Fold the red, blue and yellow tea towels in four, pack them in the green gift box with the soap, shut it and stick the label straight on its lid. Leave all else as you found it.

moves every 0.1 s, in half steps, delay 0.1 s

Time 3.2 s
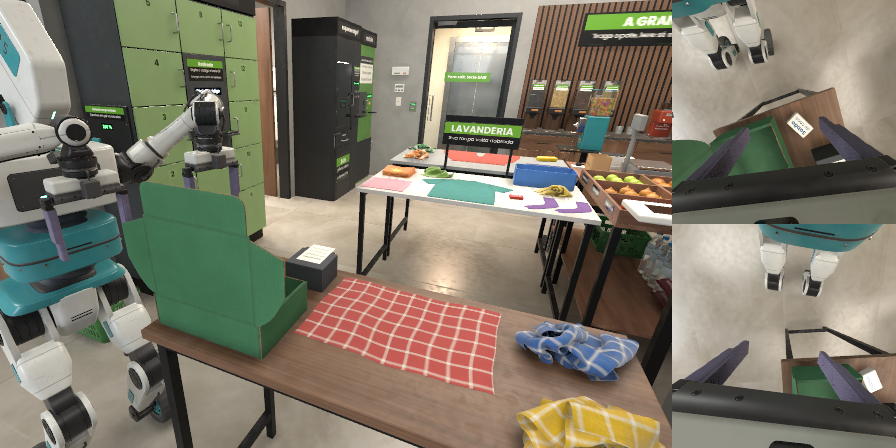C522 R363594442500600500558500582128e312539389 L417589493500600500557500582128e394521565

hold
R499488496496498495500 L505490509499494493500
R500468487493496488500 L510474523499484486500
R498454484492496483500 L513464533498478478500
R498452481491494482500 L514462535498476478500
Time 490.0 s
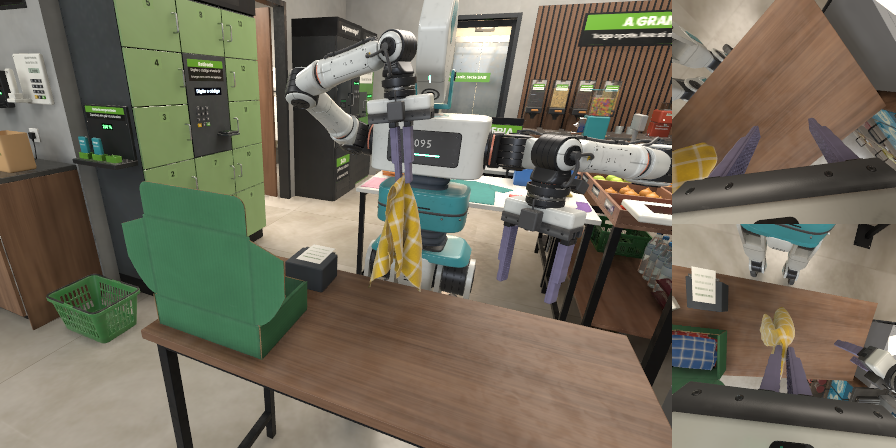C522 R538551443513599494591486460010e479505499 L596595406498600495552497415090e666537438

hold
hold
hold
hold
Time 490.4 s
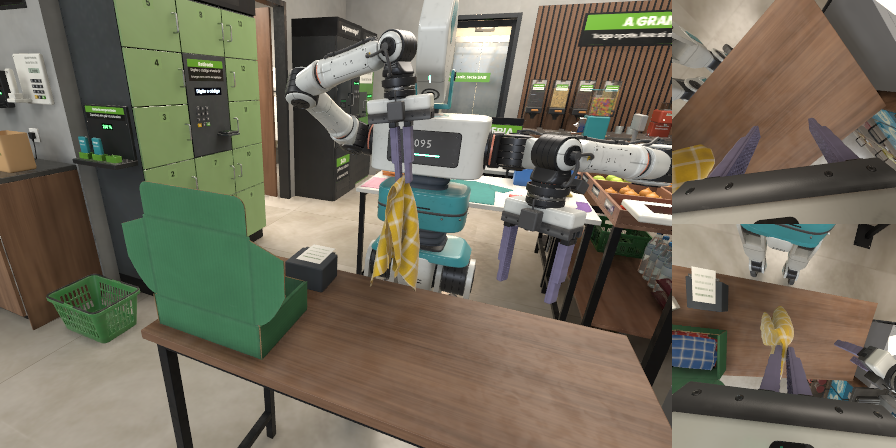C522 R538551443513599494591486460010e479505499 L596595406498600495552497415090e666537438

hold
hold
hold
hold
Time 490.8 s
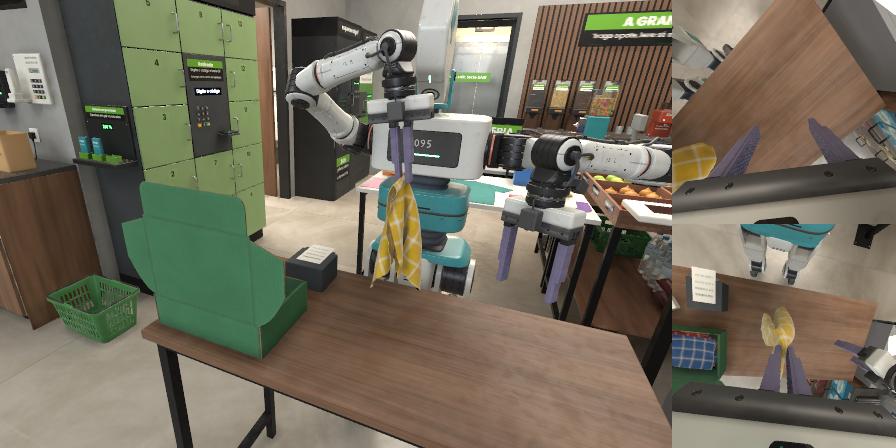C522 R538551443513599494591486460010e479505499 L596595406498600495552497415090e666537438

hold
hold
hold
hold
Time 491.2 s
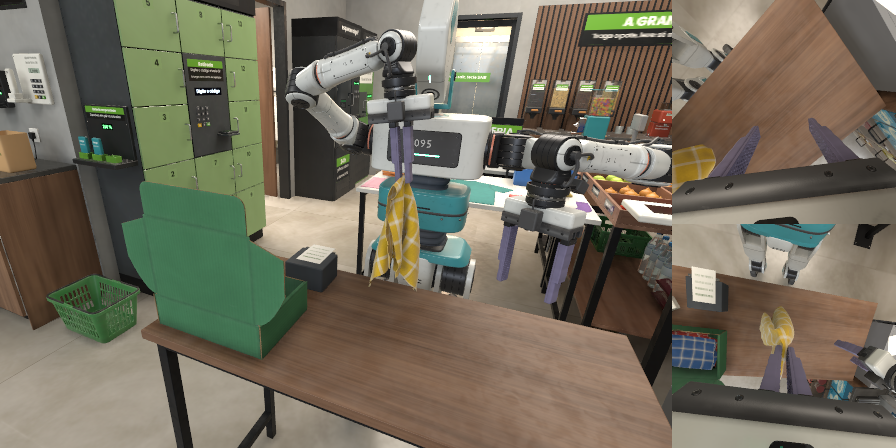C522 R538551443513599494591486460010e479505499 L596595406498600495552497415090e666537438

hold
hold
hold
hold
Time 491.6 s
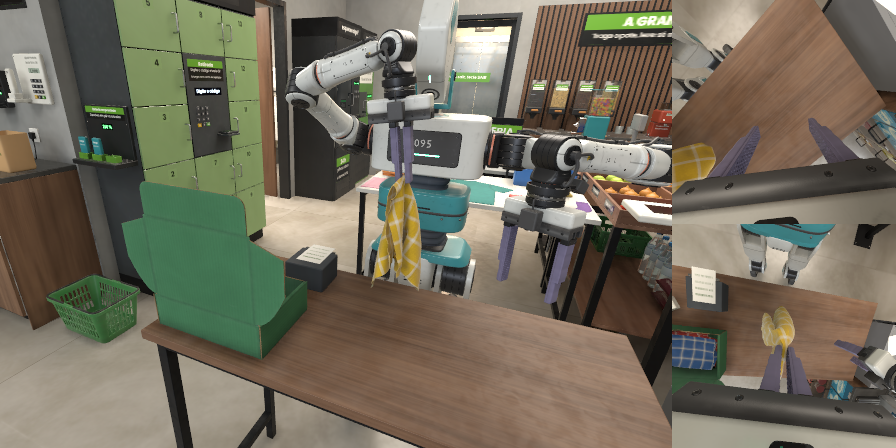C522 R538551443513599494591486460010e479505499 L596595406498600495552497415090e666537438

hold
hold
hold
hold
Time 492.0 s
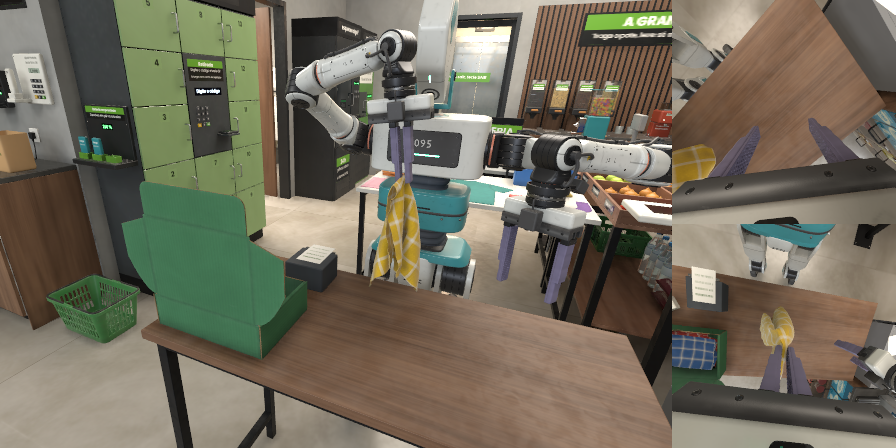C522 R538551443513599494591486460010e479505499 L596595406498600495552497415090e666537438

hold
hold
hold
hold
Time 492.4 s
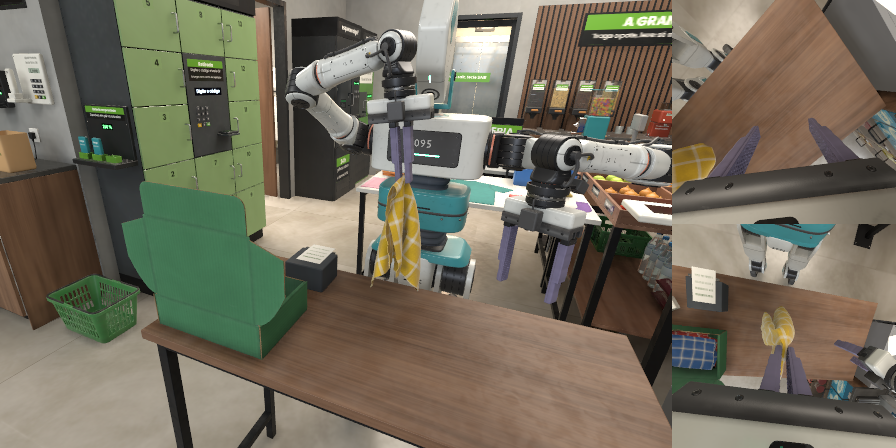C522 R538551443513599494591486460010e479505499 L596595406498600495552497415090e666537438

hold
hold
hold
hold
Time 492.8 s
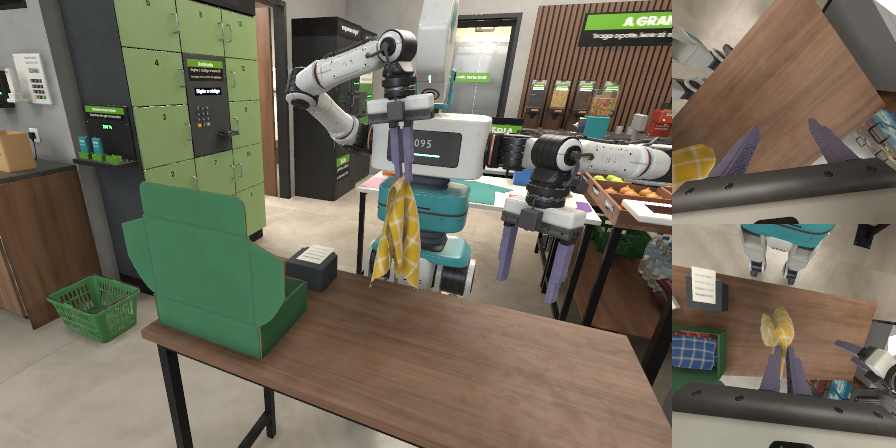C522 R538551443513599494591486460010e479505499 L596595406498600495552497415090e666537438

hold
hold
hold
hold
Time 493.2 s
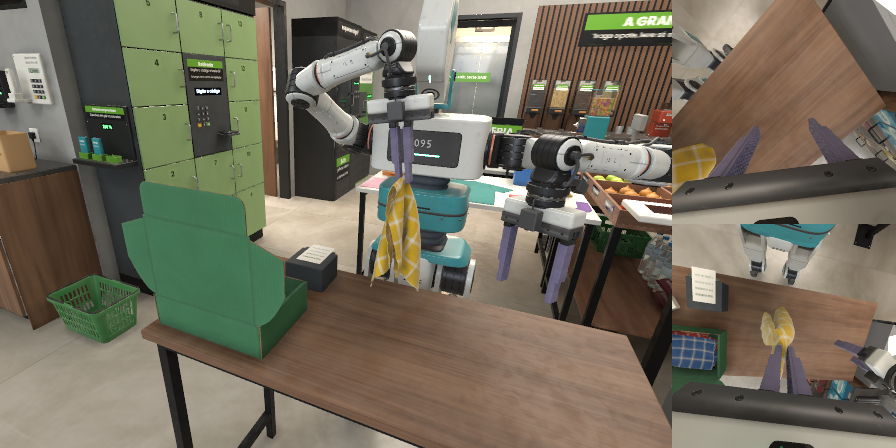C522 R538551443513599494591486460010e479505499 L596595406498600495552497415090e666537438

hold
hold
hold
hold
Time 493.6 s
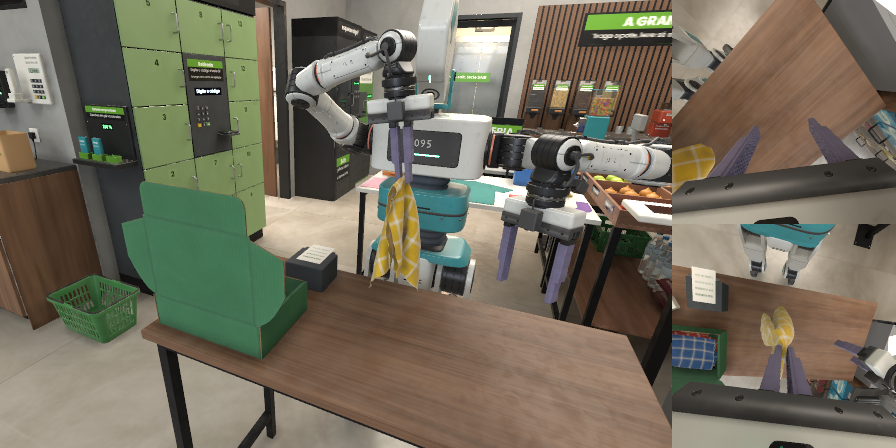C522 R538551443513599494591486460010e479505499 L596595406498600495552497415090e666537438

hold
hold
hold
hold
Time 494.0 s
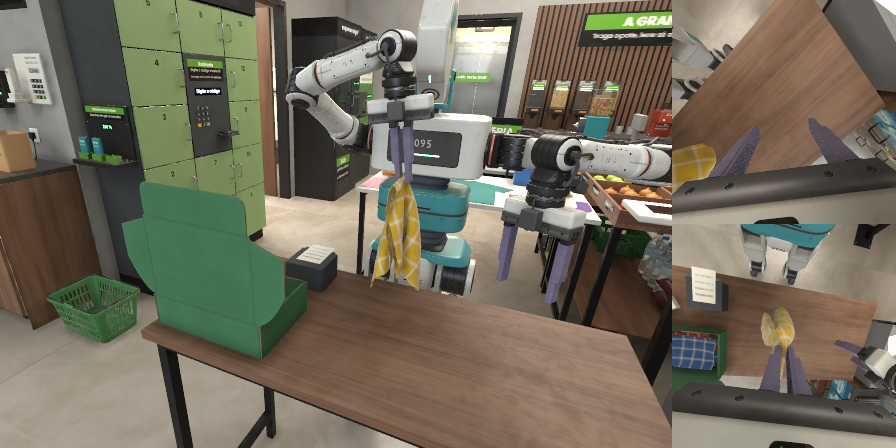C522 R538551443513599494591486460010e479505499 L596595406498600495552497415090e666537438

hold
R500516497e500500500
R501532494501500502500
R499538493
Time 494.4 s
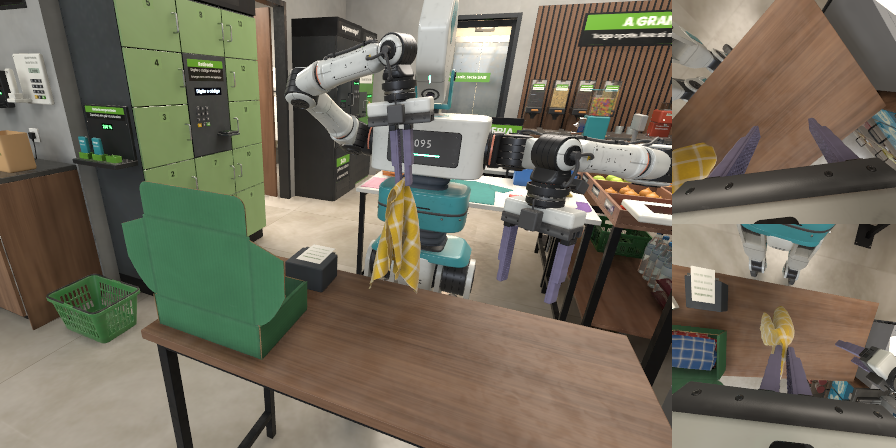C522 R538554442512599495591487460010e479505498 L596595406498600495552497415090e666537438

R499538493501498502500
R501536494
R501536494500500503500
R499538493
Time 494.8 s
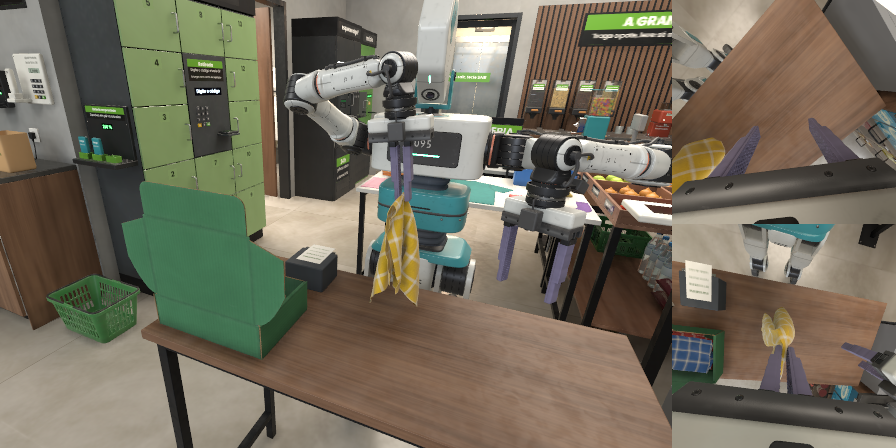C522 R538562441511599495591488461010e479508497 L596595406498600495552497415090e666537438

R501536492501500502500
R496534485500500503500
R493534478497500505500
R492534476494500505500e505506493
